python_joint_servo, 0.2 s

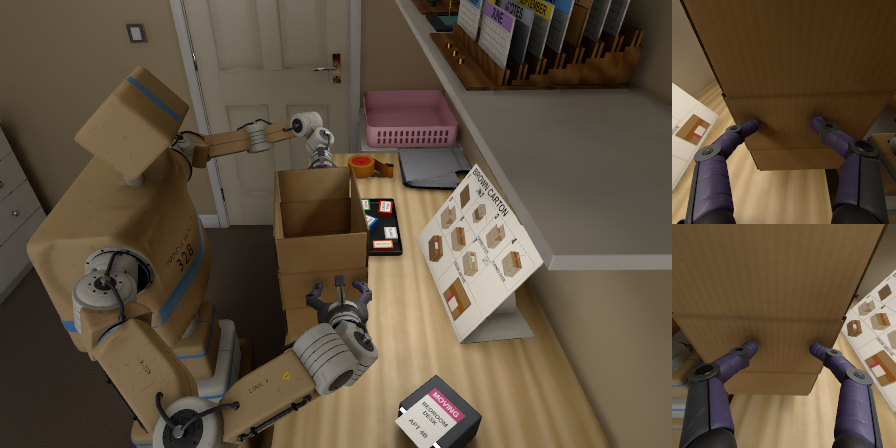R joints 75 55 -53 86 -65 47 138, 439 -189 242, 1 95 -31, 100 -1 0, 60, tips 0 -39 146, 0 38 147. L joints 72 46 -49 94 -60 35 149, 437 110 244, 0 -95 -32, -100 0 0, 60, tips 0 39 146, 0 -37 146. Torso joints 425. Base. Camera 389 -818 872, 6 80 -60, 100 -9 -2
right.servo_j([1.313, 0.951, -0.926, 1.505, -1.141, 0.828, 2.413])
right.gripper.move(0.060)
right.move_thumb(0.000, -0.039, 0.146)
right.move_index(0.000, 0.038, 0.147)
left.servo_j([1.256, 0.807, -0.861, 1.644, -1.044, 0.616, 2.604])
left.gripper.move(0.060)
left.move_thumb(0.000, 0.039, 0.146)
left.move_index(0.000, -0.037, 0.146)
torso.move(0.425)
base.move(0.000, 0.000, 0.000)

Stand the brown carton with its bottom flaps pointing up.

right.servo_j([1.309, 0.942, -0.921, 1.513, -1.134, 0.822, 2.423])
right.gripper.move(0.057)
right.move_thumb(0.000, -0.037, 0.147)
right.move_index(0.000, 0.036, 0.147)
left.servo_j([1.253, 0.797, -0.860, 1.651, -1.036, 0.605, 2.611])
left.gripper.move(0.065)
left.move_thumb(0.000, 0.040, 0.147)
left.move_index(0.000, -0.041, 0.147)
base.move(0.004, 0.007, -0.013)
